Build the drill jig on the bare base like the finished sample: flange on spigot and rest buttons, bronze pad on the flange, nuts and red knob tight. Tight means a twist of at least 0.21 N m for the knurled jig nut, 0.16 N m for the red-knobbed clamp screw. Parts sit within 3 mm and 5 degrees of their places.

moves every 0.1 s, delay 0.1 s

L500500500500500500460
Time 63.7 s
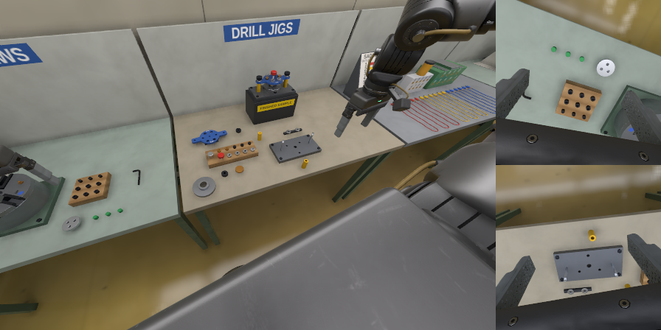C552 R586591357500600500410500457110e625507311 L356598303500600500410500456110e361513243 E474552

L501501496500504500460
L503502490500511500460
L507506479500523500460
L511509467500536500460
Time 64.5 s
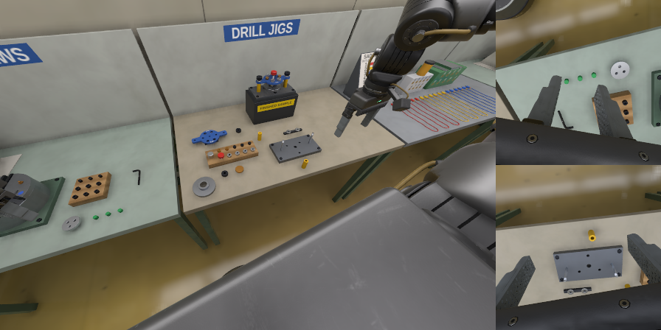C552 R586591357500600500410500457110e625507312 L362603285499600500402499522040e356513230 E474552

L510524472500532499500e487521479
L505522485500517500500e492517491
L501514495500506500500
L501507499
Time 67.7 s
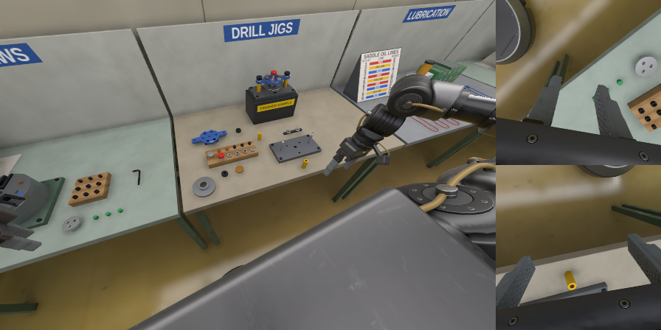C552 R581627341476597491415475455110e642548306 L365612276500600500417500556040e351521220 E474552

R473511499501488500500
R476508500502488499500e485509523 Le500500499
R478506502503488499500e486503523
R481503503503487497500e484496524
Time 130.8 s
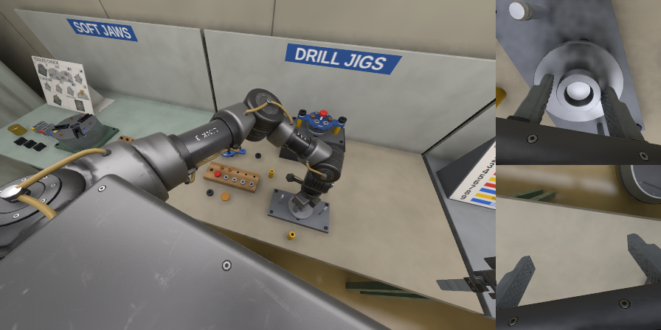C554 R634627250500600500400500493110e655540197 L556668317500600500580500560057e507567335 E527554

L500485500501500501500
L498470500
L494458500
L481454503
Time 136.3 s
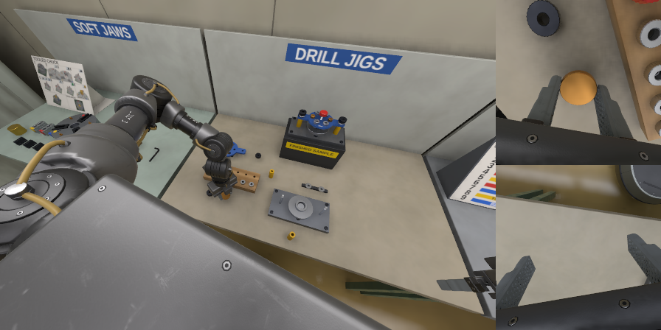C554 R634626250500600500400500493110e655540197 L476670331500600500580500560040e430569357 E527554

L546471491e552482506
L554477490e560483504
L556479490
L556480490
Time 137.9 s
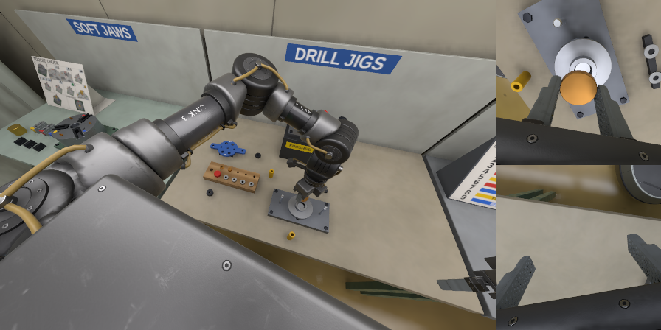C554 R634627250500600500400500493110e654540197 L553647317500600500580500559040e502551340 E527554

L505536500
L500531501
L500522500
L500511500
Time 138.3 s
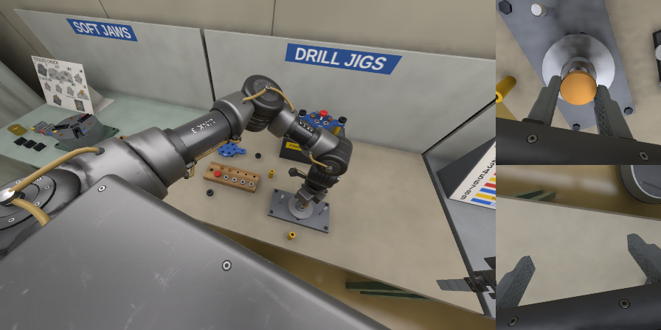C554 R634627250500600500400500493110e655540197 L556659316500600500580500559040e506560336 E527554

L500504500
hold
hold
hold
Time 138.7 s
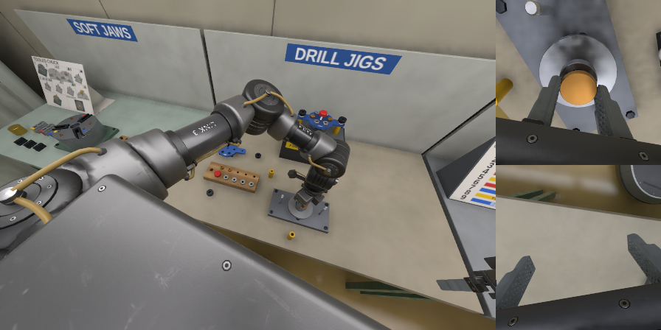C554 R634627250500600500400500493110e654540197 L556661316501600500580499559040e506562336 E527554

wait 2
L500501499
L499503500500500501500
L499505500
L499506500
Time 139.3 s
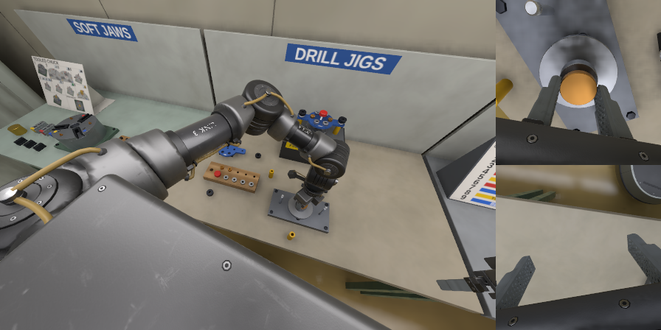C554 R634627250500600500400500493110e654540197 L556662316500600500580500559040e506563336 E527554

L500506500
L500505500
hold
hold
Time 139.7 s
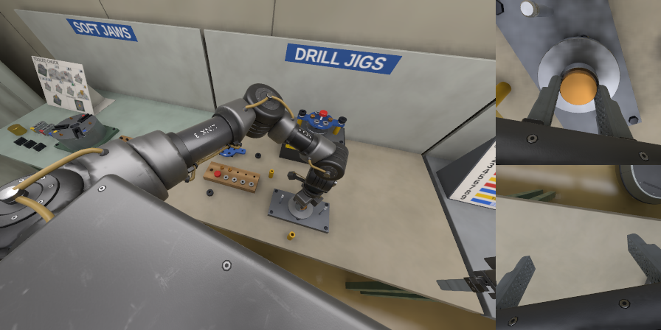C554 R634627250500600500400500493110e654540197 L556664316500600500580500559040e507564335 E527554

hold
hold
L500501500500500500510
hold
hold
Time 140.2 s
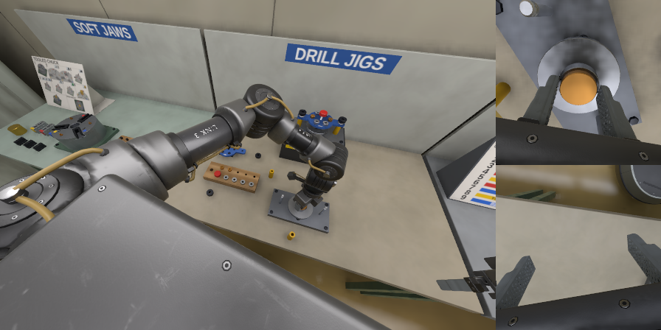C554 R634627250500600500400500493110e654540197 L556664316500600500580500559051e507564335 E527554

hold
R497500501500499500460 L500496500
R491502504500498500460 L500490500
R479505508500495500460 L496480501
R466509514500491500460 L490469504
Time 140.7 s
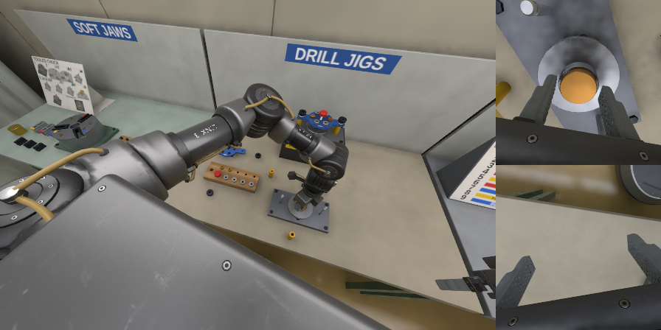C554 R632627251500600500400500492106e654540198 L556663316500600500580500559050e507564335 E527554

R455511520500488500460 L478465510e481472519
R447513523500486500460 L465469517e469473526
R443514524500485500467 L453477522e459477530
R442515523500485500500 L448483524
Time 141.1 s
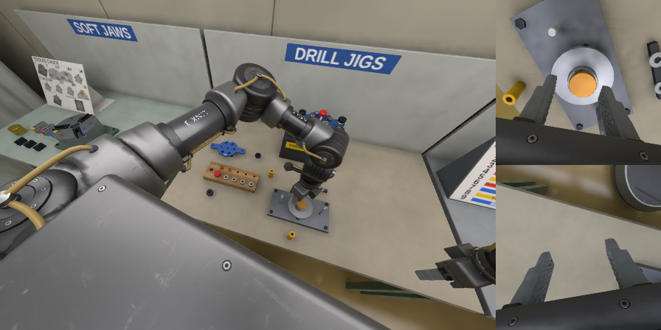C554 R618630257500600500402500478055e654539216 L549651319500600501580500559050e500554342 E527554

R442514523500485501500 L447486525
R443515523500486501500 L446488524
R443514523500485501500 L447487524
R443515523501485500500 L447486524
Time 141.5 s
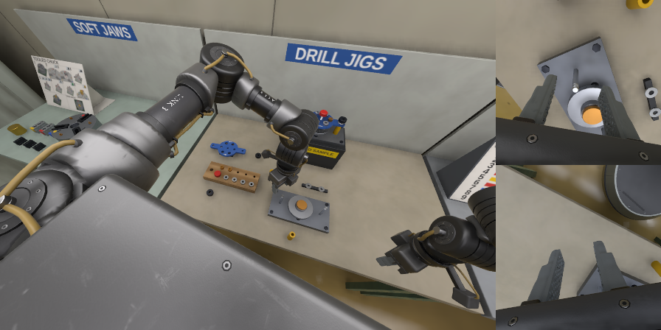C554 R596636265500600499408500460036e646542245 L530646328500600500580500560050e481549352 E527554

R443515523501485500500 L446487524e444485514
R443515523500485500500 L446487524e441486511
R443514523500485501500 L447487524e442486507
R444514522500485501500 L447488523e439488504
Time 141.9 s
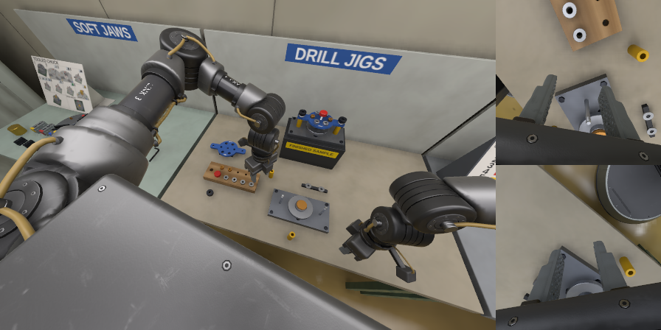C554 R575642274501600500418500443036e629548271 L509641337500600500580500559050e459544358 E527554

R444514523500486501500 L448487524e440488500
R444515522500486500500 L448488524e441489496
R450518520501487500500 L450491523
R462524515501490500500 L455499520
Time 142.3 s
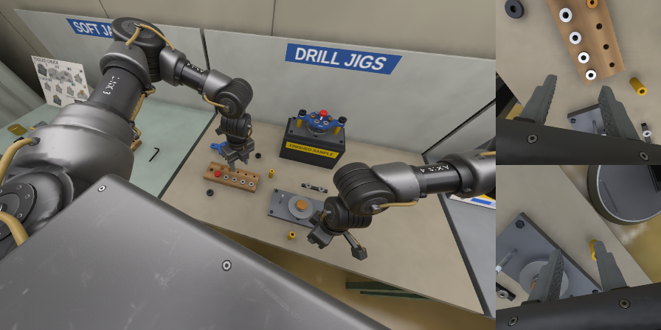C554 R553648283500600499430499428036e608554288 L489636347500600500580500559050e436539358 E527554

R477527510501493500500 L466507514
R490525504e488518504 L483512508
R498517501 L495511503
R501508500
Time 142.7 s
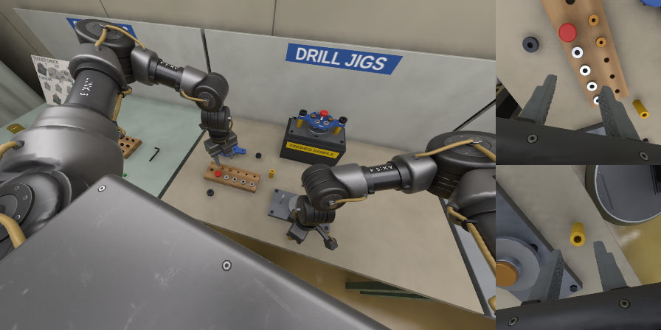C554 R543657287501600500438500421036e597562293 L476637352500600500580500559050e423541356 E527554

hold
L500500499
hold
hold
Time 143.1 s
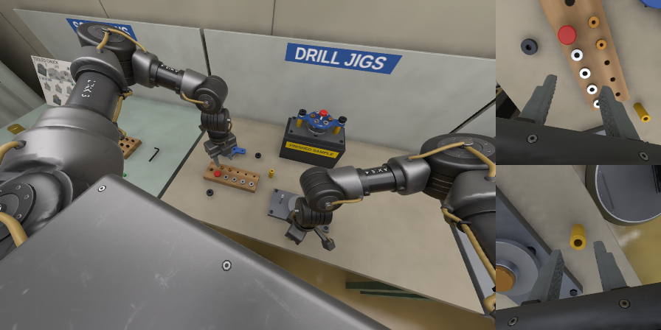C554 R542659288500600500438500421036e596563293 L476638353500600500580500559050e422542356 E527554

hold
R501504500
R501510500
R501516500500500501500
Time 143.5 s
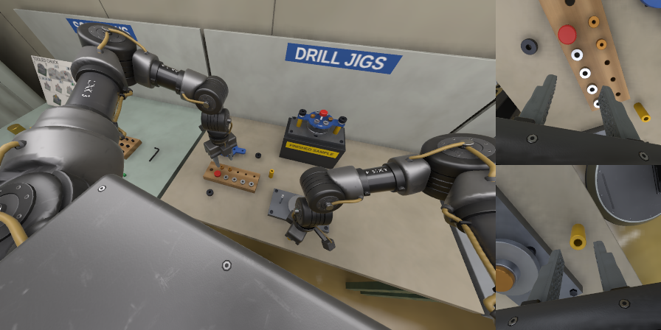C554 R542659288500600500438500421036e596564293 L476639353500600500580500559050e422542356 E527554

R501519500
R501520500
R500520500
R500517500
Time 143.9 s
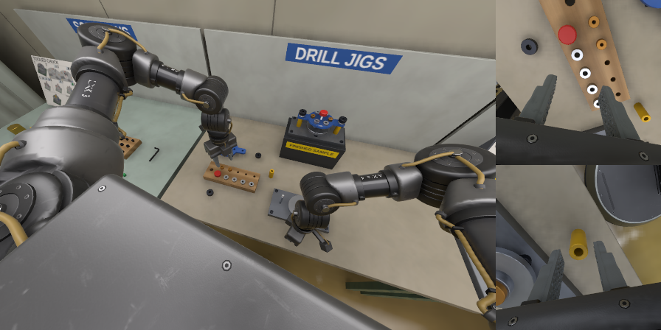C554 R543666288500600500438500421036e597570291 L476639353500600500580500559050e422542356 E527554

R500513500
R500507499
L500500500
hold
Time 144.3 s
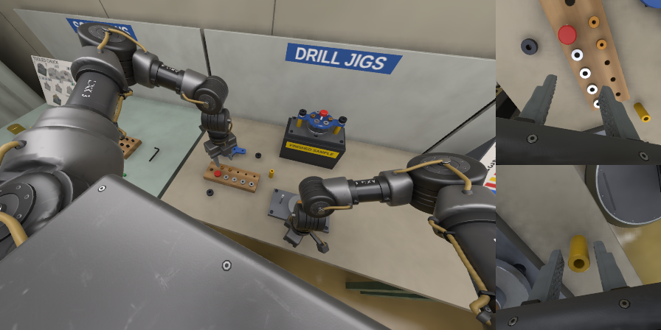C554 R543671288500600500438500421036e597574290 L476639353500600500580500559050e422542356 E527554

R500500500500500500464
hold
hold
hold
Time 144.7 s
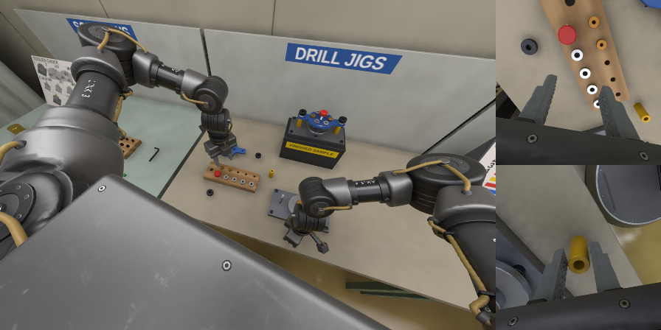C554 R543671288500600500438500421022e597574290 L476639353500600500580500559050e422542356 E527554

hold
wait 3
R500495500
R501488501
R506476504
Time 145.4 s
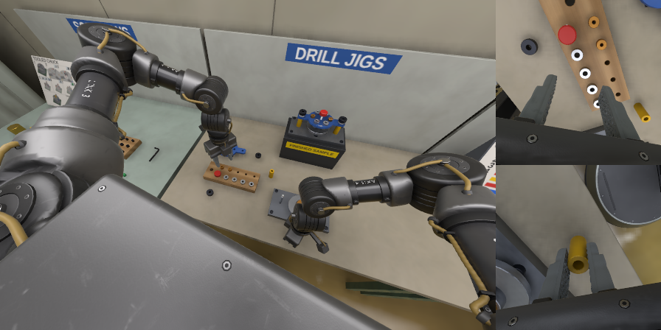C554 R543671288499600500438500421021e597574290 L476639353500600500580500559050e422542356 E527554

R512468507
R522464514
R531465519499501499500e525461493
R537467524
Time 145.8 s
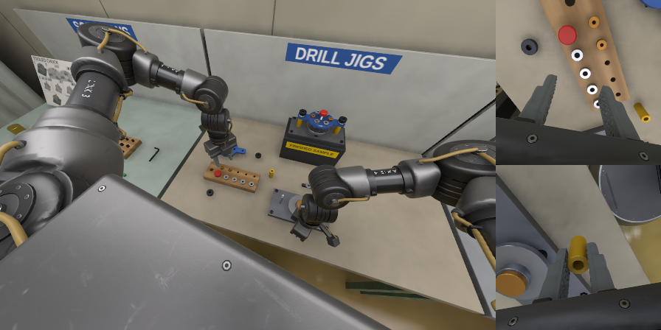C554 R548659291500600500438500421021e602565290 L476639353500600500580500559050e422542356 E527554

R539468525
R538470525
R538469526
R538471525
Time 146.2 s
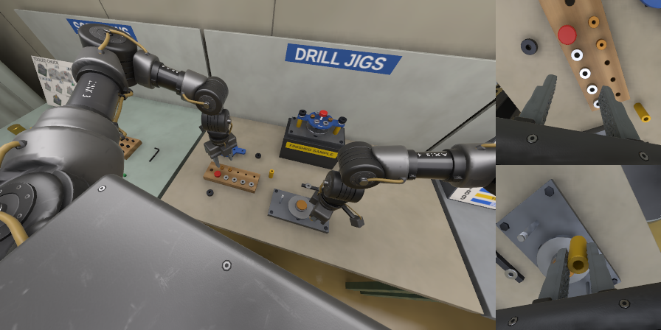C554 R563647301500600499438500422021e612552285 L476639353500600500580500559050e422542356 E527554

R536475524
R528493518
R519511512
R509520505
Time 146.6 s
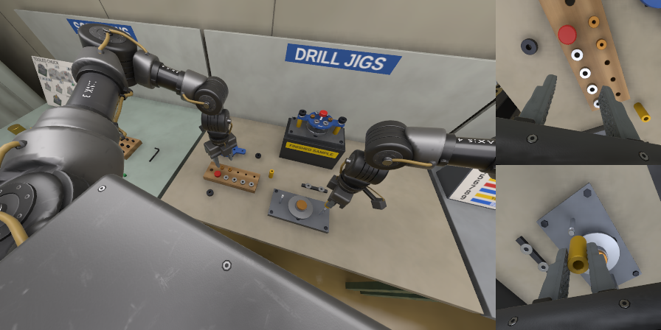C554 R575641309500600499438499422021e620544280 L476639353500600500580500559050e422542356 E527554

R503516502
R500509500e499505501
Re499500501
hold
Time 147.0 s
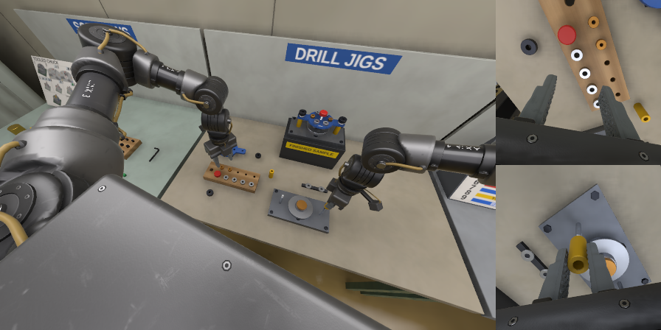C554 R577646310500600499438500422021e620548279 L476639353500600500580500559050e422541356 E527554

hold
hold
R500501500
R499502500
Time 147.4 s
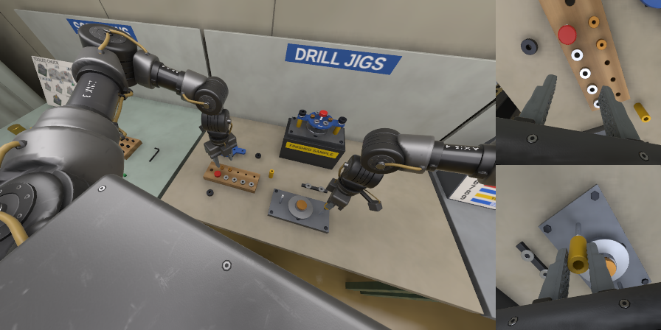C554 R577647310500600499438500422021e620549280 L476639353500600500580500559050e422542356 E527554

R499504499501500501500
R500505500
R501506500
R500506500
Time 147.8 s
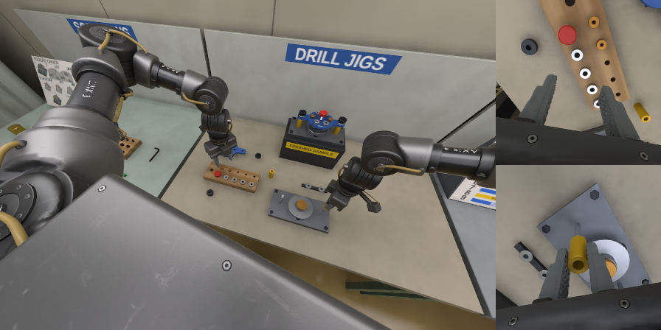C554 R576648310499600500438500422021e621550279 L476639353500600500580500559050e422542356 E527554

R499506499
R499506499
R500506500
R500507500
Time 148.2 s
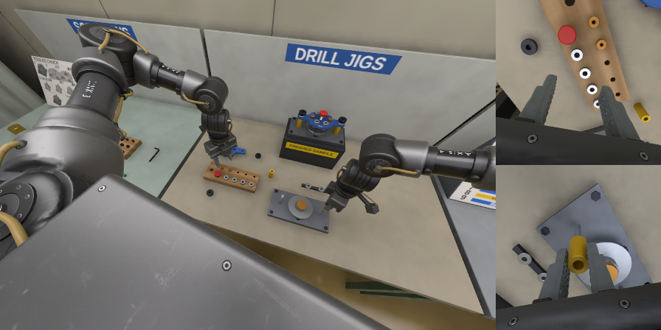C554 R576651310500600500438500422021e620552279 L476639353500600500580500559050e422542356 E527554

R500506500
R500506500
R500506500
R500506499
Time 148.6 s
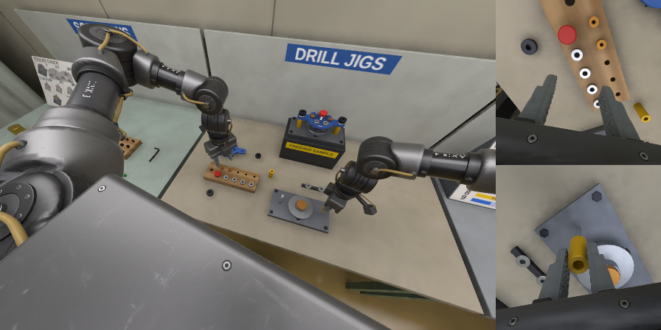C554 R576653310499600500438500422021e620554280 L476639353500600500580500559050e422542356 E527554

R499506499
R500506500
R500506500
R500506500
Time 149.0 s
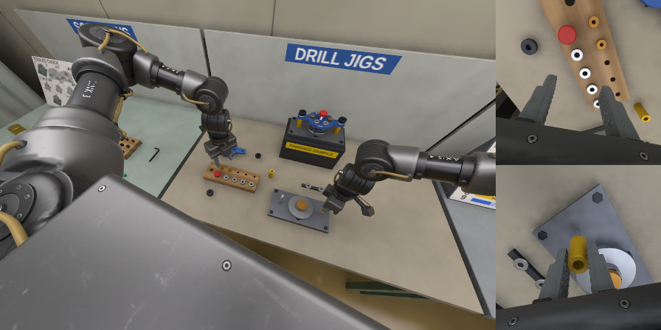C554 R576656310499600500438500422021e620556280 L476639353500600500580500559050e422542356 E527554

R500506500
R500506500
R500506500
R500506500
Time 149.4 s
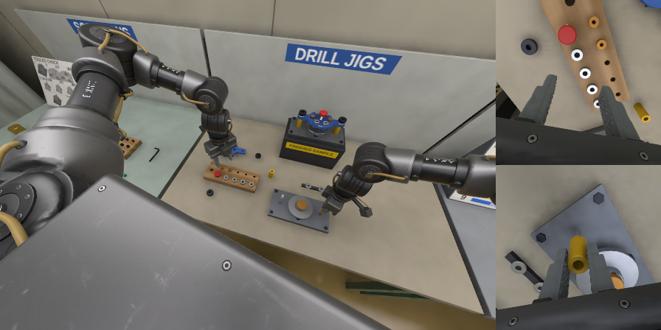C554 R576659310499600500438500422021e620558280 L476639353500600500580500559050e422542356 E527554

R500506500
R500506499
R499506499
R499506500
